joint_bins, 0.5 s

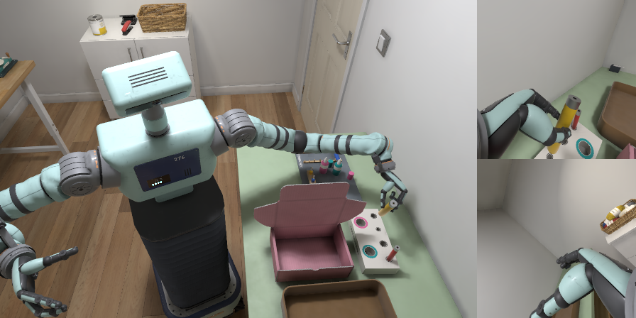R joints -1 79 32 136 85 -26 121, 414 -243 1268, 29 95 10, 96 -29 -2, 81, tips 13 -10 103, 18 89 104, 3 90 105. L joints -3 53 47 86 105 -82 50, 404 613 983, 46 -60 -66, -76 -65 6, 9, tips 13 -22 105, 13 -50 106, 6 -38 53. Torso joints 248. Base. Camera 751 -40 1804, -65 26 -72, 39 92 -2

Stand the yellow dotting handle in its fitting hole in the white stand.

127 128 129 128 129 128 128 255 128 128 128 128 128 128 128 128 128 177 106 121 43 165 126 48 0 128 128 128 128 128 128 128 128 128 128 128 128 128
